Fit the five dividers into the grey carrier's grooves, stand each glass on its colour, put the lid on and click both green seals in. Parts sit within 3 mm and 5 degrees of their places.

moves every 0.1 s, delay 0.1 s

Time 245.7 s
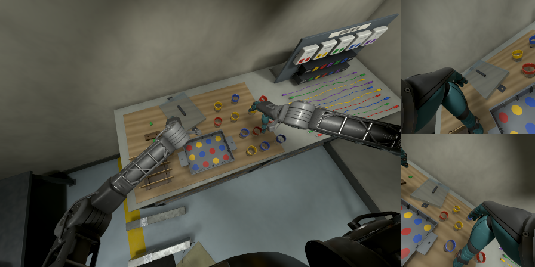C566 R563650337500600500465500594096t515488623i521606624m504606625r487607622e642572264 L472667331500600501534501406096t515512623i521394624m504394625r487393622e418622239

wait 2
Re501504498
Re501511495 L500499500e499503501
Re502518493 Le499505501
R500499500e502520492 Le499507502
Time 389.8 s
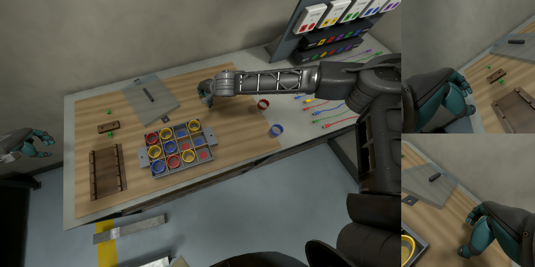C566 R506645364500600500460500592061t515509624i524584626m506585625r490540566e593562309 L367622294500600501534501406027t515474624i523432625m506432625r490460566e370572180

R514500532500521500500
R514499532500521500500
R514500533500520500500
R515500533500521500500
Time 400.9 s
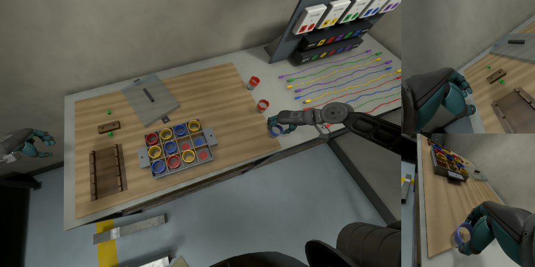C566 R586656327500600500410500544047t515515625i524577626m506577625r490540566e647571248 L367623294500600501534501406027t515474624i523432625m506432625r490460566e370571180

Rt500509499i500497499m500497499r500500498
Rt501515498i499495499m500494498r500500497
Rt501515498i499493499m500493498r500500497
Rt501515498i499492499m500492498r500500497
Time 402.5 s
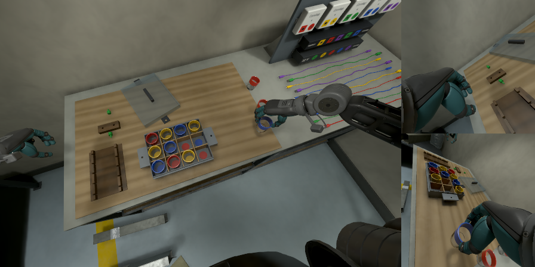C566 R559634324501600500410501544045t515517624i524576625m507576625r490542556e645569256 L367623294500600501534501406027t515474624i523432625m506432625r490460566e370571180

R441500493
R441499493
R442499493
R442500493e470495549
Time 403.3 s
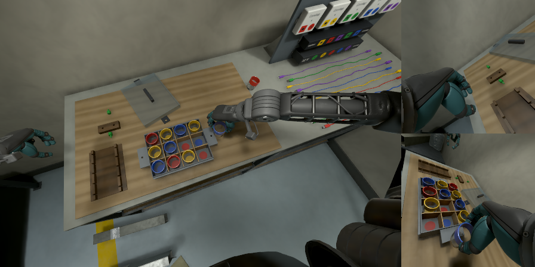C566 R516634319501600500410501544045t515517624i524576625m507576625r490543556e626566289 L367623294500600501534501406027t515474624i523432625m506432625r490460566e370571180

R452503495500500501500e459501531
R465509496e468504522
R479516497
R492517499
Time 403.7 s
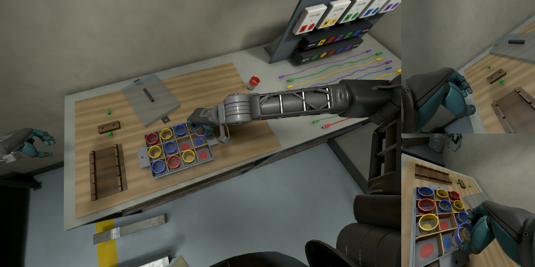C566 R498638317500600500410500544045t515517624i524576625m507576625r490543556e607567303 L367623294500600501534501406027t515474624i523432625m506432625r490460566e370571180

R498510499
hold
hold
hold
hold
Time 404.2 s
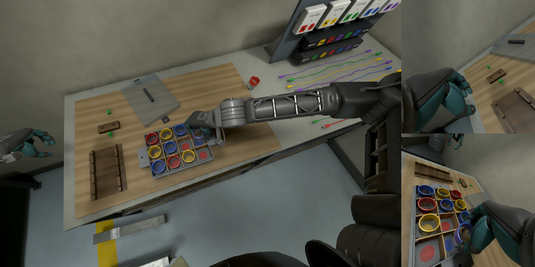C566 R497640316500600500410500544045t515517624i524576625m507576625r490543556e607568303 L367623294500600501534501406027t515474624i523432625m506432625r490460566e370571180

R500510499
R499521499500500499500
R499529498
R500529499
R501524500
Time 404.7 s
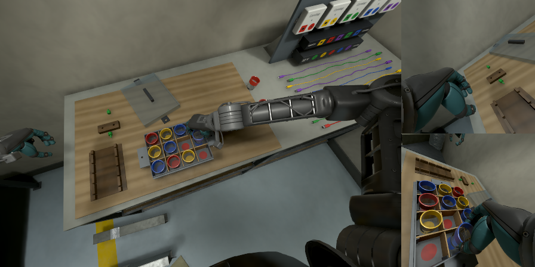C566 R497648316501600500410501544045t515517624i524576625m507576625r490543556e605573304 L367623294500600501534501406027t515474624i523432625m506432625r490460566e370571180

R501517500t501511498i499494499m500495499
R499509500t500504500i500498500m500498500
Rt500499500i500501500m500501500
Rt500497500i500503500m500503500
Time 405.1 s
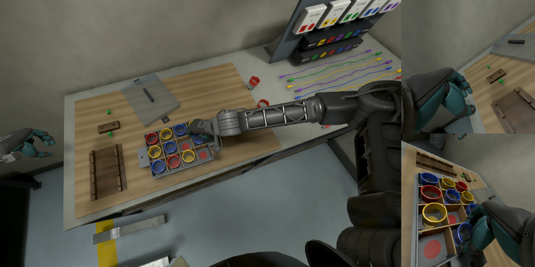C566 R497654316501600500410501544046t515516624i524577625m507577625r490543556e604575304 L367623294500600501534501406027t515474624i523432625m506432625r490460566e370571180

Rt500495500i500505500m500505500
Rt500495500i500505500m500505500r500498504
Rt500497500r500497506
Rr500498508
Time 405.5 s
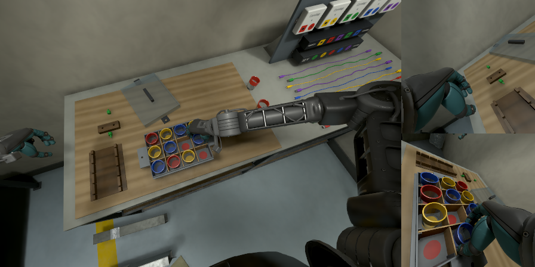C566 R497655316501600500410501544055t515511625i524581625m507582625r490542556e604575304 L367623294500600501534501406027t515474624i523432625m506432625r490460566e370571180

R501494500t500498500i500502500m500502500e499492501
R501482501r500500504e503487500
R510475507t500499500
R527479515
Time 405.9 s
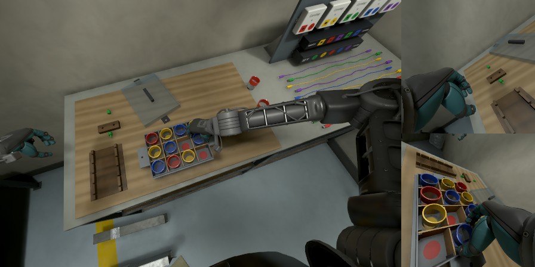C566 R497650316501600500410501544060t515509625i524584625m507584625r490540565e606571303 L367623294500600501534501406027t515474624i523432625m506432625r490460566e370571180

R542487523
R549494527
R550498528
R551500529e530494475
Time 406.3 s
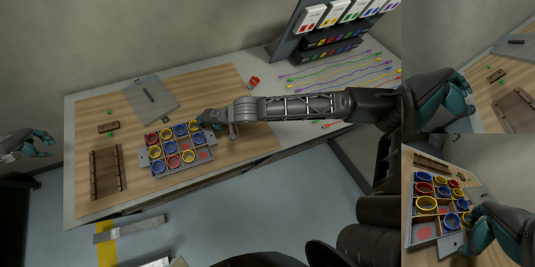C566 R511645324501600500410501544061t515509625i524584625m507585625r490540566e616568297 L367623294500600501534501406027t515474624i523432625m506432625r490460566e370571180

R551500529
R551500529
R550501528500500500500
R550501528
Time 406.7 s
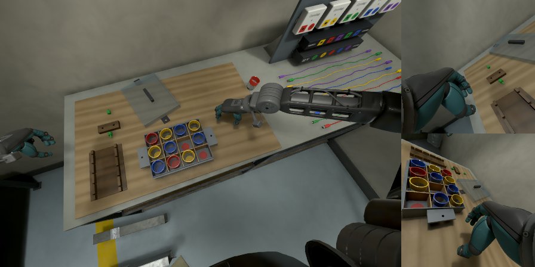C566 R531646335501600500410501544061t515509625i524584625m507585625r490540566e628567287 L367623294500600501534501406027t515474624i523432625m506432625r490460566e370571180

R550500529
R551499529
R551500528
R550500528
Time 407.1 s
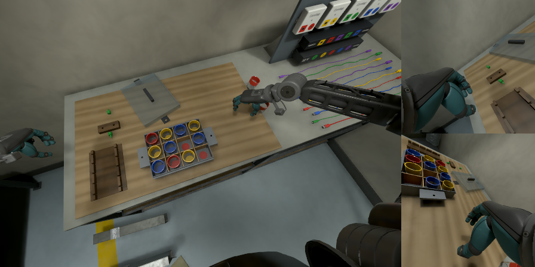C566 R553646348500600500410500544061t515509625i524584625m507585625r490540566e634568278 L367623294500600501534501406027t515474624i523432625m506432625r490460566e370571180

R549500528
R548500528
R541502523e500498502
R529508516
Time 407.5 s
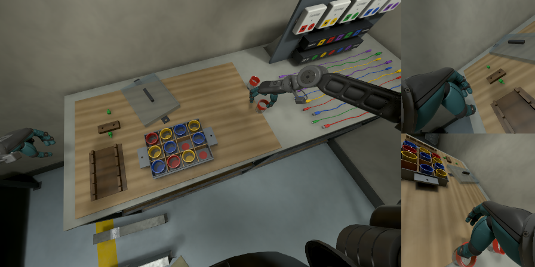C566 R573646359500600500410500544061t515509625i524584625m507585625r490540566e635569277 L367623294500600501534501406027t515474624i523432625m506432625r490460566e370571180

R515508509
R506506504
hold
R500500500
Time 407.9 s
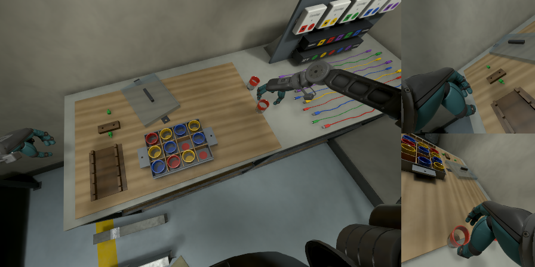C566 R579648363500600500410500544061t515509625i524584625m507585625r490540566e634569278 L367623294500600501534501406027t515474624i523432625m506432625r490460566e370571180

hold
hold
hold
R498508500t500503500i500498500m500498500
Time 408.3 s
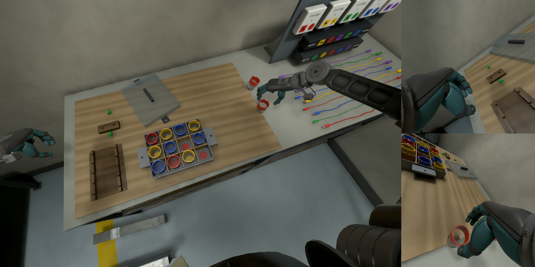C566 R578648363501600500410501544061t515509625i524584625m507585625r490540566e634569278 L367623294500600501534501406027t515474624i523432625m506432625r490460566e370571180

R496517500t500508500i500496500m500496500r500500498
R496521500t500504500i500495500m500495500r500500501
R497519500t500504500i500495500m500495500r500500501
R499511500t500504500i500495500m500495500
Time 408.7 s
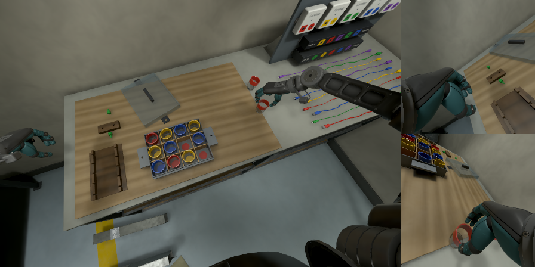C566 R577654363500600500410500544051t515514625i524580625m507580625r490540565e633570280 L367623294500600501534501406027t515474624i523432625m506432625r490460566e370571180

R500505500i500495500m500495500
Rt500499500i500499500m500495500
Rt500505499i500498499m500498499
Rt501511498i499496499m500497498r500500497
